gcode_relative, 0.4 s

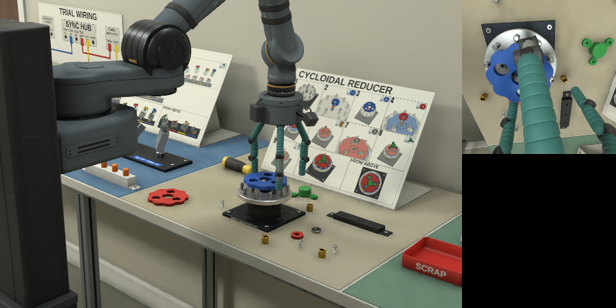R 516 -124 92, 0 0 -100, 76 65 0, 113. Base. Camera -650 -1079 655, 69 65 -32, 69 -72 1

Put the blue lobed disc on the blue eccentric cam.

G91 G1 X-0.3 Y-0.2 Z-8.1 A0.0 B0.0 C0.0 S105.1
